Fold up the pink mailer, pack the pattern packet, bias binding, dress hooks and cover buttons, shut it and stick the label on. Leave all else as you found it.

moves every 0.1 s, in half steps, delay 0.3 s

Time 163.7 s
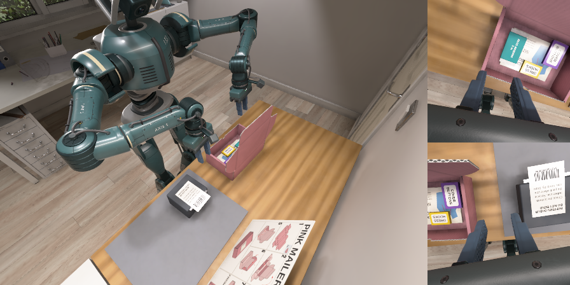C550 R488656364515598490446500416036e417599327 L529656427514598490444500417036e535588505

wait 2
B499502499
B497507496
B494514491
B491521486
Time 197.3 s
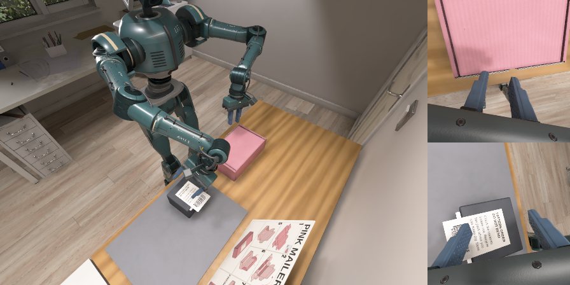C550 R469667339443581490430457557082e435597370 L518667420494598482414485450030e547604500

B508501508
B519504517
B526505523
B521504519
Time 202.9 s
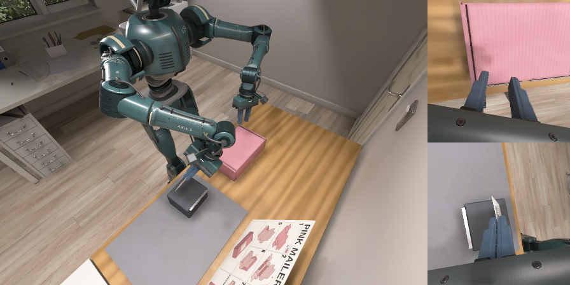C550 R474652340443581487427458554000e433586360 L529667421495598482417485446030e553604502

R513504520506470506500
R516506527505462508500
R516506527505462508500e516492508
R517506525504462509500e520492510
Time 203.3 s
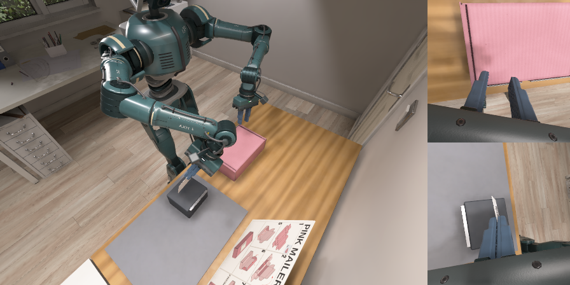C550 R475652342443580483423455545000e435586360 L529667421495598482417486446030e553604502

R517506525504464509500e515492510
R516506527504464509500
R515504526504464509500
R516504524504462509500
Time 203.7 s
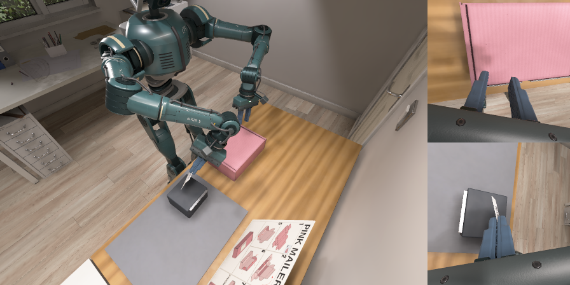C550 R479654347445578470417449522000e438585362 L529667421495598482417486446030e553604502

R516506524501464510500
R517506525499464509500
R516506527499464509500
R516506527500462512500
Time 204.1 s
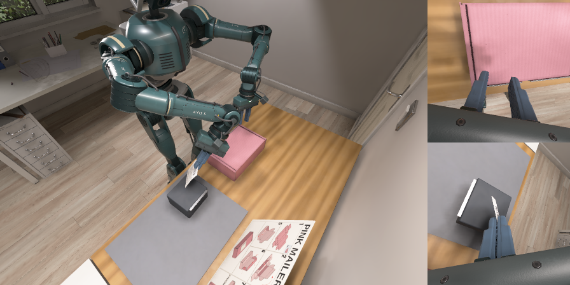C550 R482655352449575457418443498000e441584364 L529667421495598482417486446030e553604502

R515506526498462511500e518488513
R516506524496464510500
R516504524496464510500
R515506526496464510500
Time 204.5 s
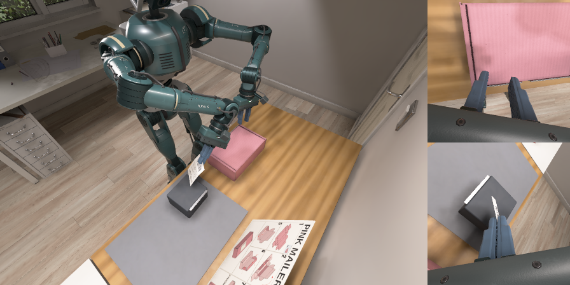C550 R485656358458571443426437477000e445583366 L529667421495598482417486446030e553604502

R516506527497462508500
R516506527496462507500
R516504524495464508500
R517506525493464507500
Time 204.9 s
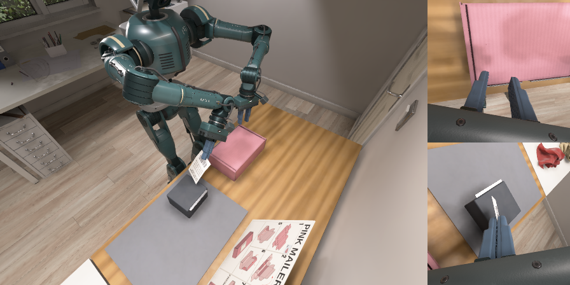C550 R488657363470567432439432460000e448582368 L529667421495598482417486446030e553604502

R517506525493464507500e520490517
R516506527493462507500
R515504526491462506500
R515506526491462506500
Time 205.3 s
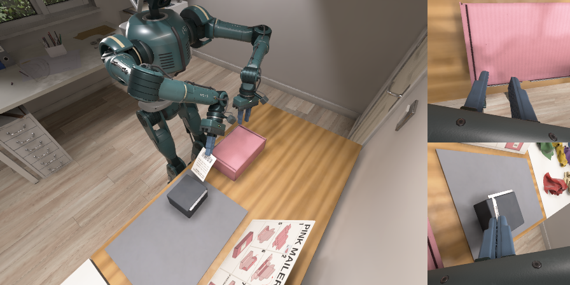C550 R492658368486562423455427449000e452581371 L529667421495598482417486446030e553604502

R516506524492464505500
R516506527492464505500
R516506527491464504500
R516506524489464503500
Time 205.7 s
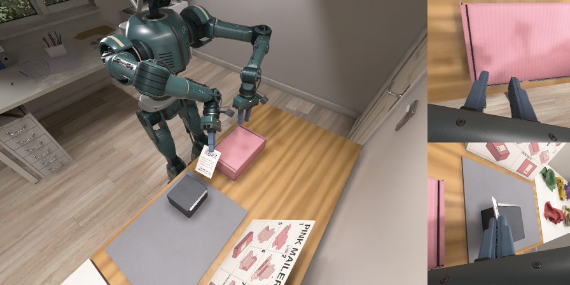C550 R495659374505557418473422444000e455580374 L529667421495598482417486446030e553604502

R516506524492462502500e514492518
R515506526492462502500
R516504527490462501500
R516506527490462501500e502514497
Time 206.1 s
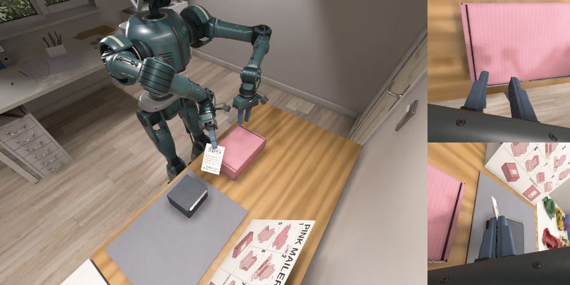C550 R499661379526552418490418444000e458579377 L529667421495598482417486446030e553604502

R515506526491464499500e496522488
R514506523491464499500e490524482
R516506524489462498500e487530480
R517506525490462496500e479538473
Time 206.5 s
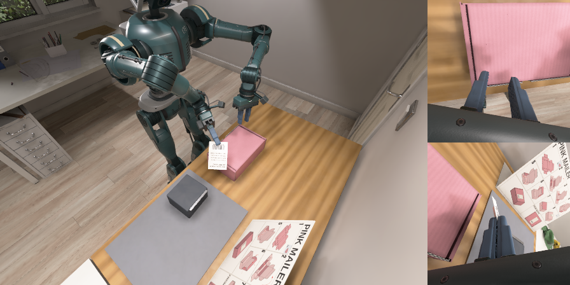C550 R502662385547546425504414449000e459580378 L529667421495598482417485446030e553604502

R515508526490462496500e476538471
R515506526490464496500e477530473
R515506526492462495500e469532471
R516506527492462495500e464530468
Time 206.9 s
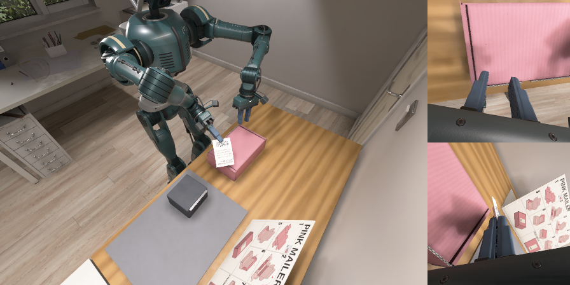C550 R505663390567540438515410458000e456587372 L529667421495598482417485446030e553604502

R516506524493462493500e460532470
R516506524493462493500e457528471
R516506527493464493500e456532472
R521508534494468494500e471532482
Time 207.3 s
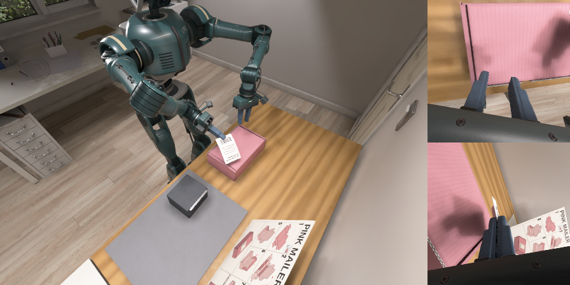C550 R509664395583534456522407469000e449594367 L529667421495598482417485446030e553604502

R525508539497474493500e485532493
R517506530498484496500e497520498
hold
hold
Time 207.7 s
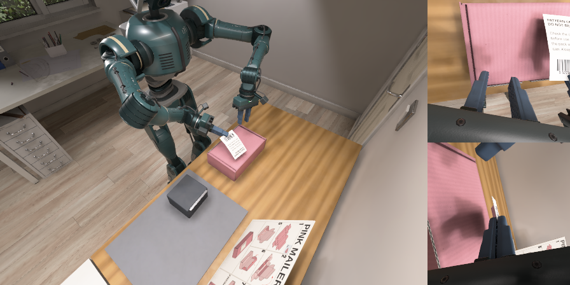C550 R513666402592528475523405478000e442600363 L529667421495598482417486446030e553605502

hold
R503510499e498510499 L504508486
R506520502e494528498 L510514473
R503532502e489542498 L512518465
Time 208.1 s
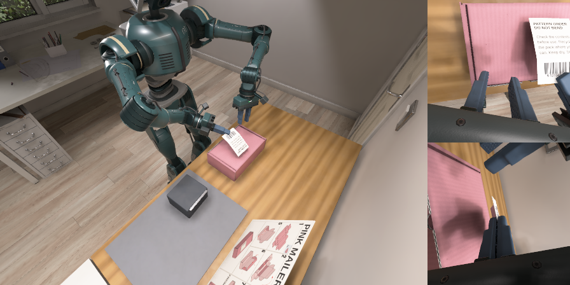C550 R514666403593528477523405480000e442601363 L529667421495598482417486446030e553605502

R497538505e482554498 L512518465
R492542505e478556498 L512518465
R492542505e477554499 L510518461
R495536504e478546501 L496516450505506496500
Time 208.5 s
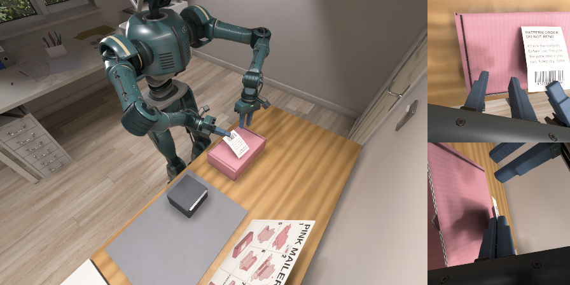C550 R514672404593528477523405479000e440609363 L531670414494598482417485446030e551606497

R497530505500498500500e486534503 L481514436510512492500
R497518501e492518502 L473514426512516489500
L475518427512516489500
L480534442514516490500
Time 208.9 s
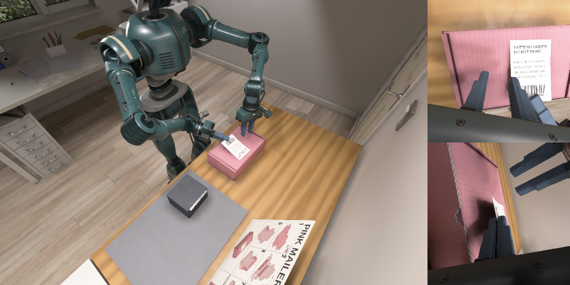C550 R513679405593528477523405480000e436619363 L531674404496599486415489449030e546608485

L485548460514514490500
L493542481507508493500
L499528494
L503518499
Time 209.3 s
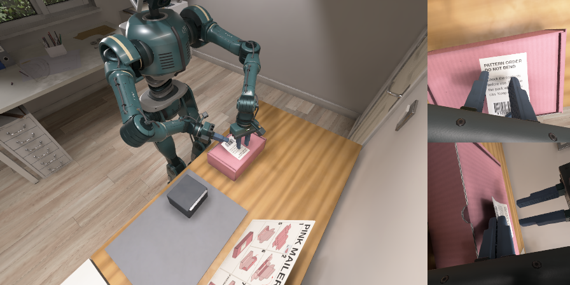C550 R513680405593528477523405480000e436619363 L526681392502600496409500458030e533610468

L500516500
hold
L500506500
hold
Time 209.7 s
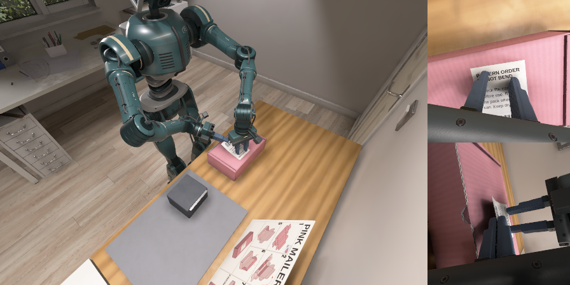C550 R513680405593528477523405480000e436619363 L526685391504600496409502459030e531613466

hold
R500500500500500500512 L500506500
R496498502 L500508500
R477492507e478508493 L500508500
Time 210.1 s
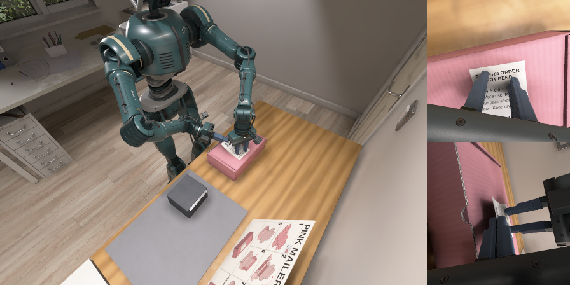C550 R513680405593528477523405479000e436619363 L526686391504600496409502460030e531613466

R456482510e454514487 L500506500501500498500
R442466501e426510479 L494490506
R441452484499502502500e406500474 L487476513
R447456460500510504500e401494478 L471476527
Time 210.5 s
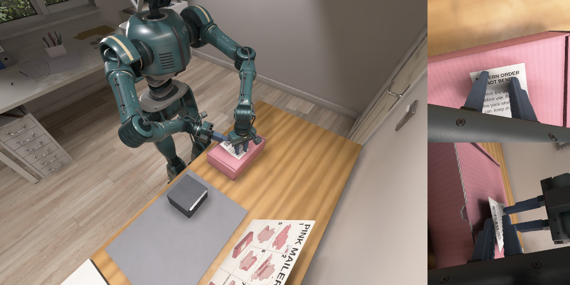C550 R509678406593528477523405479012e431621362 L526686391503600496408502460030e531613466

R452464441497518508520e412484482 L460490537
R453470428496522510500e422476489 L471508527
R454472426496524510536e423476491 L489520510
R455470425498524511500e424474497 L499526502
